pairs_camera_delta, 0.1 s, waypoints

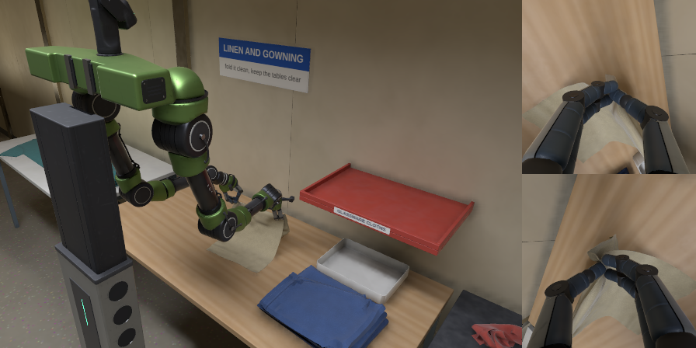R 86 191 1767, 22 69 69, -2 71 -71, 0, tips 0 -13 143, 12 -1 144, -12 0 144. L -128 124 1903, 22 69 69, 89 -43 15, 0, tips 0 9 144, 12 4 144, -12 -1 145. Base. Camera 1107, 1 -90 -43

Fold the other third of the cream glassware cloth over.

R: position x=+4 y=-4 z=+8 rotation rx=+0.7 ry=+0.1 rz=-0.5 thumb thumb_x=+0 thumb_y=+21 thumb_z=-12 index index_x=+0 index_y=-17 index_z=-10 middle middle_x=+0 middle_y=-17 middle_z=-10 | L: position x=+4 y=-3 z=+6 rotation rx=+0.7 ry=-0.3 rz=-0.8 grip=+1 thumb thumb_x=+0 thumb_y=-23 thumb_z=-13 index index_x=+0 index_y=+16 index_z=-9 middle middle_x=+0 middle_y=+19 middle_z=-11 | base forward=+0 left=+1 turn_left=+0.0
